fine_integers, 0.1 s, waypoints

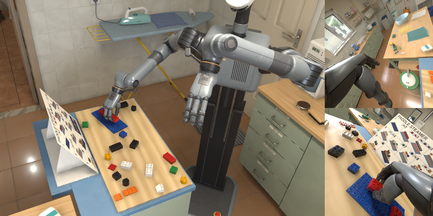R 238 -553 68, 2 2 -100, 96 -28 1, 25, tips 16 27 123, 26 69 124, 6 68 124, -14 43 56. L 592 -44 539, 0 0 -100, -100 0 0, 96, tips 17 13 122, 29 -106 123, 6 -107 125, -18 -107 121. Camera 1415 114 1191, -75 -25 -62, -35 93 5
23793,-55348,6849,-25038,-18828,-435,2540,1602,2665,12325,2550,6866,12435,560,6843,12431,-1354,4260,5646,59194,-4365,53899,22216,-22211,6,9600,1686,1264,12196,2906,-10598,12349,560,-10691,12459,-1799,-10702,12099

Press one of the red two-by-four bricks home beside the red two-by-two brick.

21601,-59419,6535,-26399,-17036,-450,1090,2005,5682,11220,2455,5218,11944,560,5176,11742,-1338,4224,5677,59216,-4449,53871,22214,-22216,1,9600,1684,1264,12196,2906,-10598,12349,560,-10691,12459,-1799,-10702,12099
